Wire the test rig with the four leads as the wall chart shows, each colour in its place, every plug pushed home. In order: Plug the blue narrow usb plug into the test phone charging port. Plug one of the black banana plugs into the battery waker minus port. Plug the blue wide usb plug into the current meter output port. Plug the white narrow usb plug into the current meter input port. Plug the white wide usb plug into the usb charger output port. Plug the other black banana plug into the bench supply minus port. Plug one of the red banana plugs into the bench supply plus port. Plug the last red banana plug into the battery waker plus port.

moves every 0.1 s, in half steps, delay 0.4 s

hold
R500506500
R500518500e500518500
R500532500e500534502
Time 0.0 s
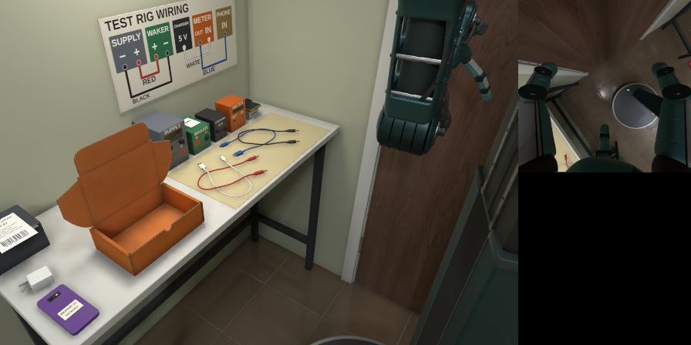C535 R615588464535592519488525404148t500416653i573542653m427542653e562570386

R500534500e500540502
R500524500e500528502
hold
R500500500
hold
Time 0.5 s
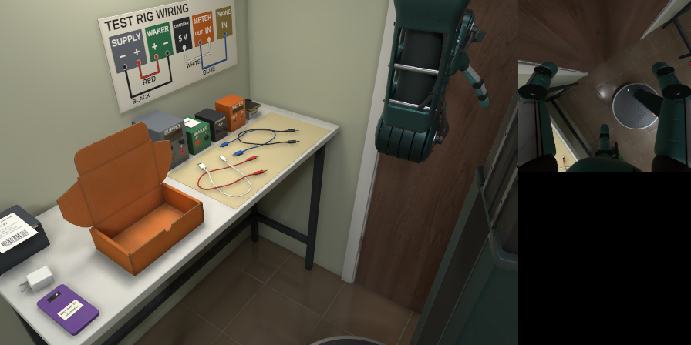C535 R615593464535592519488525404148t500416653i573542653m427542653e562573386

hold
hold
hold
hold
hold
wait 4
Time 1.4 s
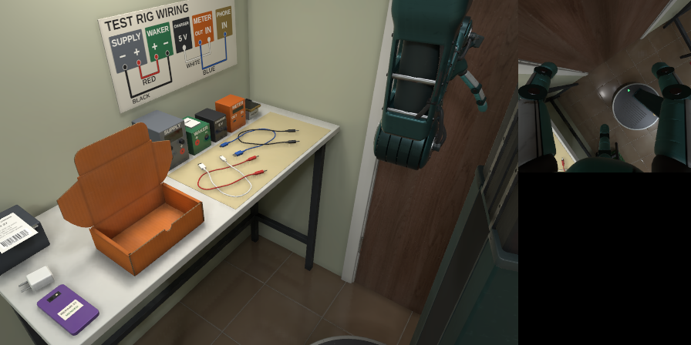C535 R615595464535592519488525404148t500416653i573542653m427542653e562577386

hold
R492500503498496498500t500502500i499499500m501499500
R483502507495490495500t500507500i494497500m506497500
R470506513492482491500t500512500i490494500m510494500
R458510518490474488500t500511500i490494500m510494500
R441512523487466482500t500508500i491495500m509495500
R427514525484458478500t500505500i491495500m509495500
R415514527481450475500t500504500i491495500m509495500
R405514527483444473500t500505500i491495500m509495500
R401514524483440471500t500507500i491495500m509495500
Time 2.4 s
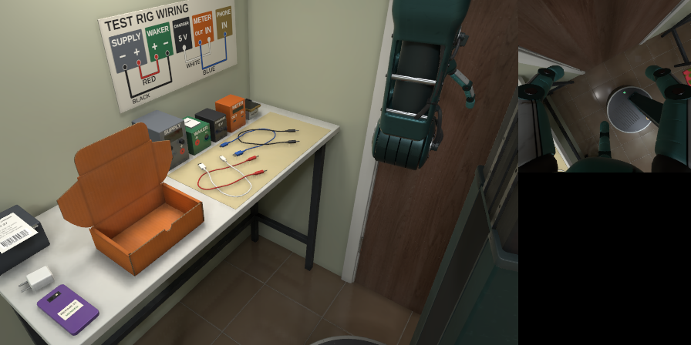C535 R610596467538590519502520402129t500427653i563537653m437537653e561577386

R398512520485440470500t500508500i490494500m510494500
R395510517487440470500t500509500i490494500m510494500
R395510513488438470500t500508500i490494499m510494499
R392510509490436469500t500508499i490494493m510494493
R391510503492436469500t500508500i489494489m511494489
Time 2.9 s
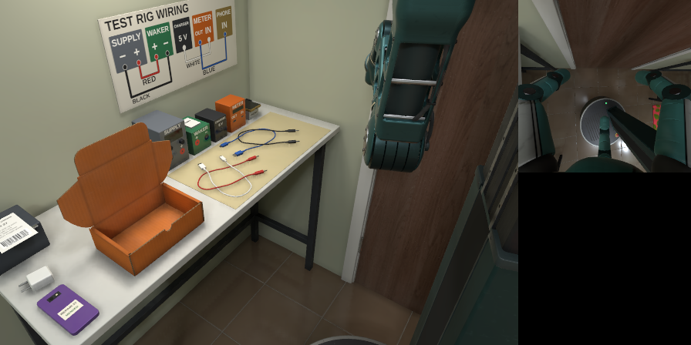C535 R587600473550583526548499412104t500435653i551529653m449529653e556578383

R390508497495436470500t500509500i490494485m510494485
R386508490497436470500t500512494i490494489m510494489
R385508484497436470500t500512490i491495494m509495494
R386508478499436470500t500512487i491495499m509495499
R387510469499434472500t500512489i490494500m510494500
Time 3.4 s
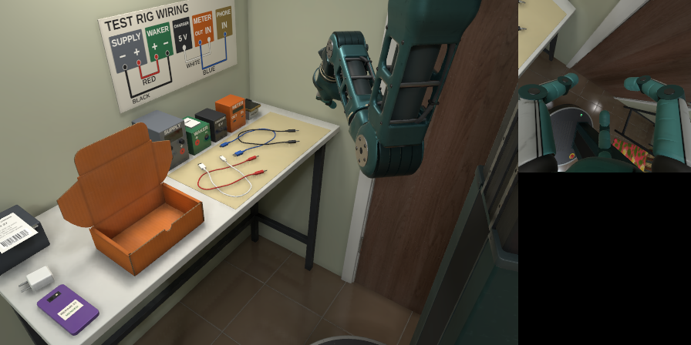C535 R559602477552570548583471453070t500448652i534520647m466520647e553578379

R385510461501432471500t500510493i496497500m505497500
R388510455503432471500t500507497i495497500m505497500
R389512447503432473500t500505499
R391512436505432473500t500505500i498499500m502499500
R396512429506432475500t500505500
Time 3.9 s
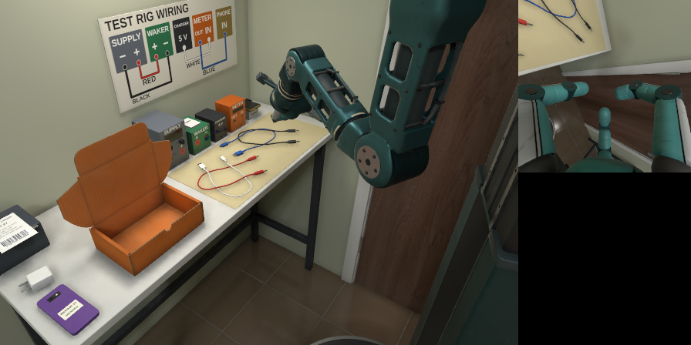C535 R528604472534558574584445505037t500467640i520512637m480512637e553578375

R401514420508432474500t500506500
R405516411508430476500t500502500i499500499
R412516404508428476500t500502499i496498498m503498498
R421518396510430476500t500502500i500500499m500500499
R429520389510430478500t500502499i498499499m502499498
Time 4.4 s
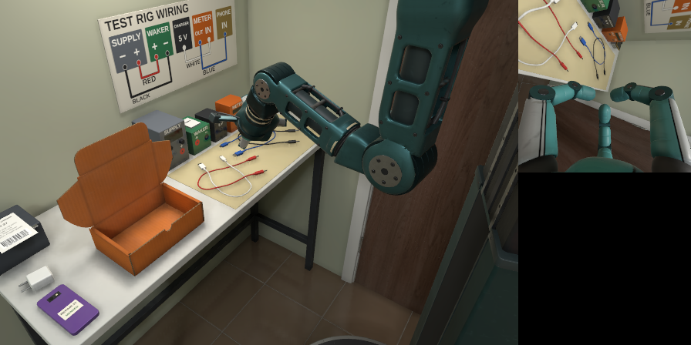C535 R498606457497550587550425544023t500477637i516509637m484509637e556578372

R437520383510428478500t500502501i502501501m499501501
R448522379511428480500
R458524375513428479500
R471524371513428481500
R481524369513426481500
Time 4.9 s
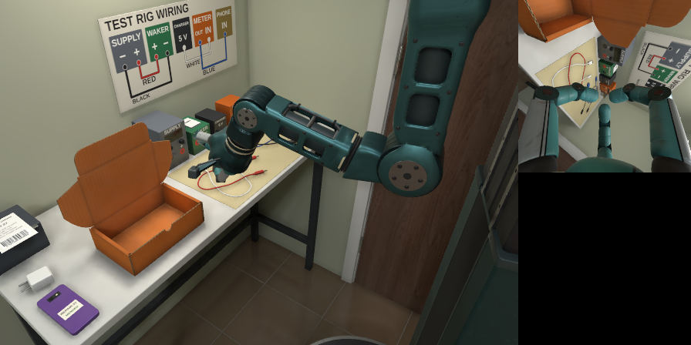C535 R474611430455547576499415552018t500481636i514508636m486508636e560578371

R495526369513426481500
R506528371513426483500
R520528373513428483500
R531528377513428483500
R537526390514432485500
